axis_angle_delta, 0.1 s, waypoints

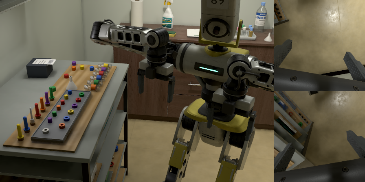R 323 -109 1083, 0 0 -100, 0 100 0, 110. L 362 179 1061, 0 0 -100, 0 100 0, 110. Base. Camera 1214 410 1607, -74 -50 -45, -56 83 1

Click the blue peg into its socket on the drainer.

right position: 0.0 0.0 0.0
left position: -0.1 0.1 0.0
base: 0.0 0.0 0.1
